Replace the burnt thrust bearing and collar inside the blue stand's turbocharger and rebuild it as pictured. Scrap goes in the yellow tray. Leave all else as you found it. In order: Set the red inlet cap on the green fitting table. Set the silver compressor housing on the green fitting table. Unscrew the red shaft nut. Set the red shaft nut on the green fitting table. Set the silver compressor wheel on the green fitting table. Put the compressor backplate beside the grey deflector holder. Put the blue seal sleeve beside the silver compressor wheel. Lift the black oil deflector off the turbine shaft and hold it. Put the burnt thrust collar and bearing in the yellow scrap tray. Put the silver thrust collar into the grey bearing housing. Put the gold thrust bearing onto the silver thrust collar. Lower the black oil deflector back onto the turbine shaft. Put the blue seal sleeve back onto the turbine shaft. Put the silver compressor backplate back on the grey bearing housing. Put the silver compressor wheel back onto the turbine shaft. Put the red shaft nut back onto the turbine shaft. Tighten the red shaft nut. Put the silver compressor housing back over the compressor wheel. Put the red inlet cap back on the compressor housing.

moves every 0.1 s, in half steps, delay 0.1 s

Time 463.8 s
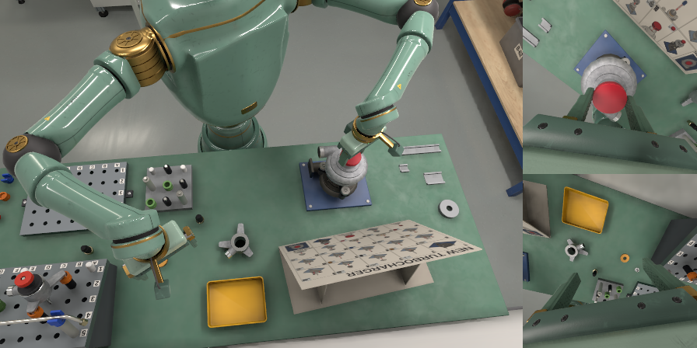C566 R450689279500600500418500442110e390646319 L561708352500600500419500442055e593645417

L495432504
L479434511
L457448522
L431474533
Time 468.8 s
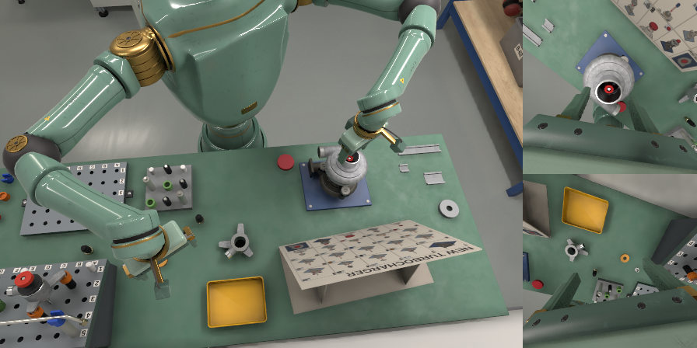C566 R450689279500600500418500442110e390646319 L560706352499600500418500442066e592643417

L498534501
hold
L499504503
hold
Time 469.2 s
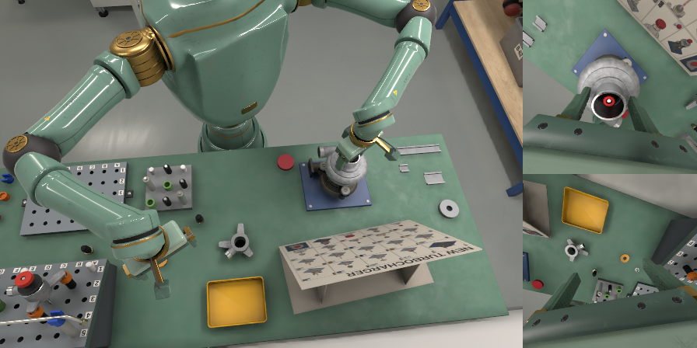C566 R450689279500600500418500442110e390646319 L561714352500600500418500442066e592648416

L501500502500500500472
hold
hold
hold
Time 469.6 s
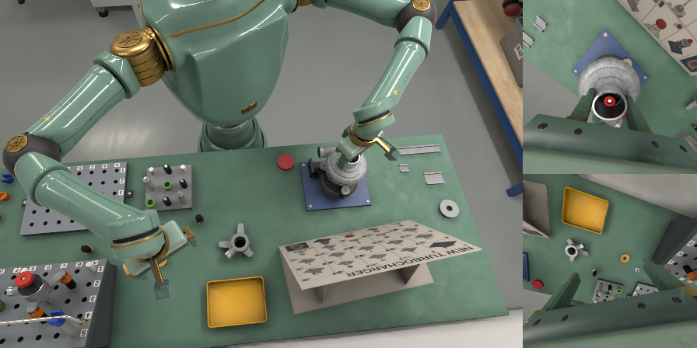C566 R450689279500600500418500442110e390646319 L561714352500600500418500442050e593648416

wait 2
L498492501
L498486501
L503484501496500506500
L506488504490500513500
L508492508489500515500
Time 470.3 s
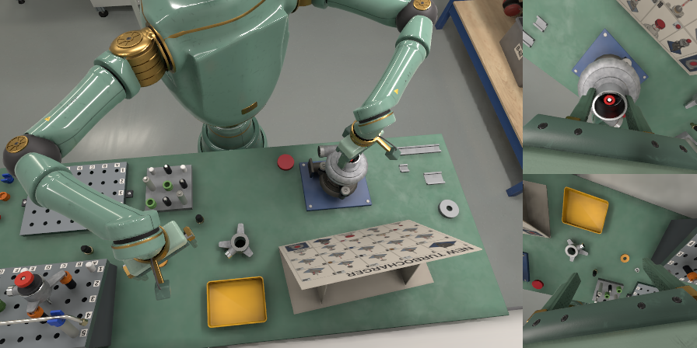C566 R450689279500600500418500442110e390646319 L561713352498600499418498442050e593648417

L507494506489500515500
L504492505490500513500
L504496505493500509500
L498496501502500499500
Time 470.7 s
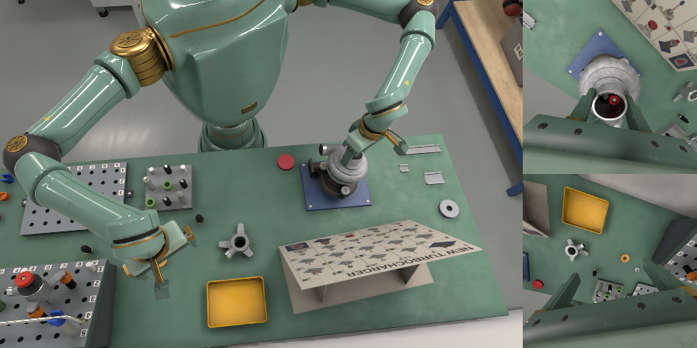C566 R450689279500600500418500442110e390646319 L562712353488599491419485443050e597651424

L492496497511500489500
L489494494514500481500
L489490494511500480500
L492480497508500488500
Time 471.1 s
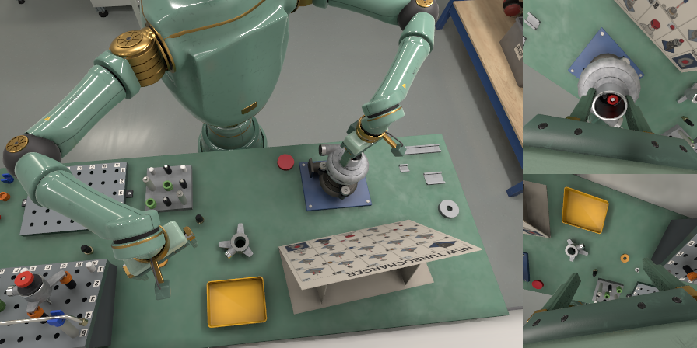C566 R450689279500600500418500442110e390646319 L562712352494600497419493442050e595649420

L496470500
L501476502
L499488503
hold
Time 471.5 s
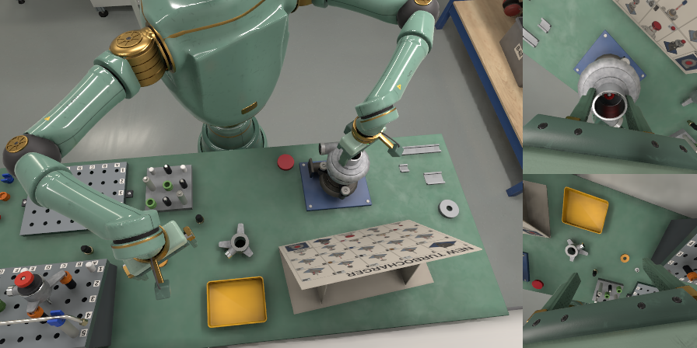C566 R450689279500600500418500442110e390646319 L561708352500600500418500442050e592645417

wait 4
L499494503
hold
hold
hold
L500468500
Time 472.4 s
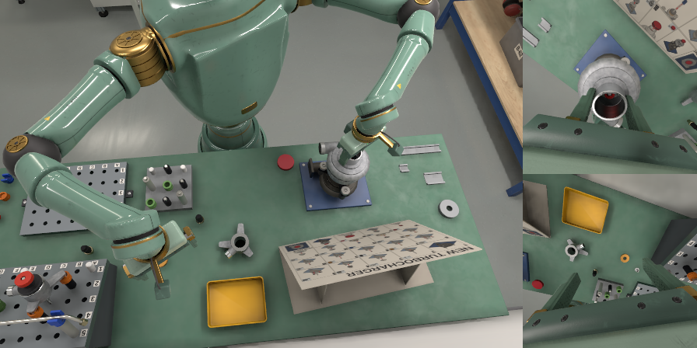C566 R450689279500600500418500442110e390646319 L561708352500600500418500442050e593645417

L498442501
L498422501
L494416500
L472424501
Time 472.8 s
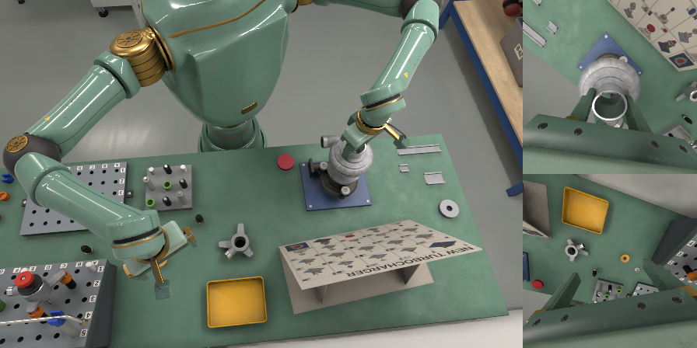C566 R450689279500600500418500442110e390646319 L560697352500600500418500442050e592639417

L442444500
L411466500
L392484499e459480454
L383494499
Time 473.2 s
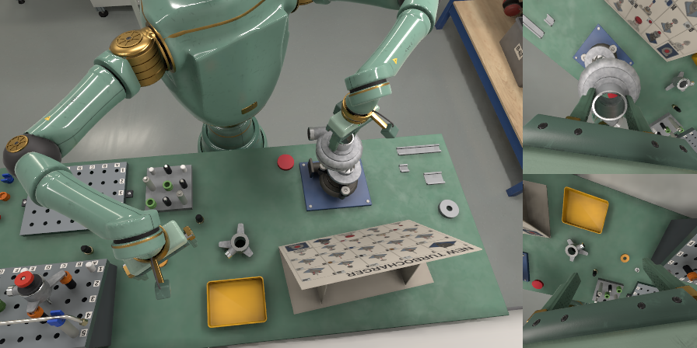C566 R450689279500600500418500442110e390646319 L547688352500600500419500442050e587630414

L383496499
L383496499
L383500501
L383510501
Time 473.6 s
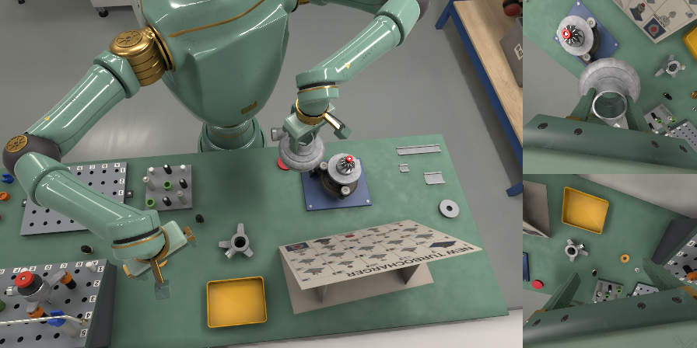C566 R450689279500600500418500442110e390646319 L519688351500600500419500442050e572626400

L388524501
L396542500
L407560500500500500500e434540451
L422578500e441548457
